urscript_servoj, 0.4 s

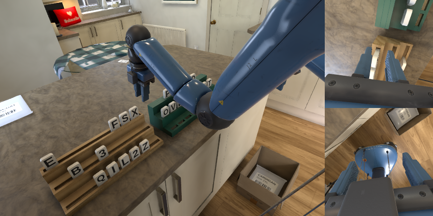R joints -15 5 111 0 -113 15, 446 -120 115, 4 1 -100, 0 -100 -1, 94. L joints 25 22 100 0 -113 91, 528 422 186, 15 6 -99, -89 -43 -16, 30. Torso joints 838. Base. Camera -85 509 549, 79 -21 -57, -31 -95 -8
servoj([-0.2535, 0.0803, 1.9422, 0.0020, -1.9771, 0.2543]) # right
rq_move(0) # right
servoj([0.4340, 0.3809, 1.7515, 0.0047, -1.9713, 1.5898]) # left
rq_move(174) # left
set_torso([0.838])
set_base([0.000, 0.000, 0.0000])

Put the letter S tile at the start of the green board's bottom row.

servoj([-0.2525, 0.0808, 1.9410, 0.0017, -1.9768, 0.2532]) # right
servoj([0.6057, 0.4298, 1.6692, 0.0234, -1.9658, 1.4256]) # left
set_base([0.000, 0.000, 0.0001])
